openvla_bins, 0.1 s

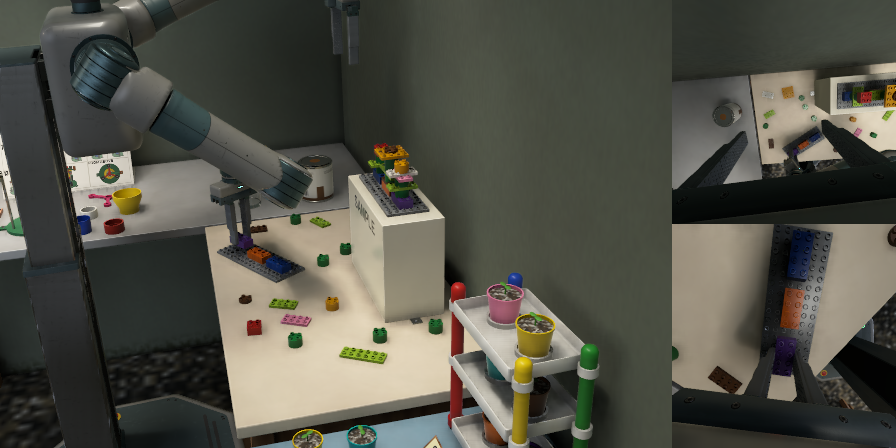R -256 35 2069, 5 91 41, -73 31 -61, 30. L 25 -434 1963, 5 91 41, 28 38 -88, 128. Base. Camera 911, -5 -91 -41

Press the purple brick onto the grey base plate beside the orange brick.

129 129 128 128 128 128 0 128 128 128 128 128 128 255 128 128 128
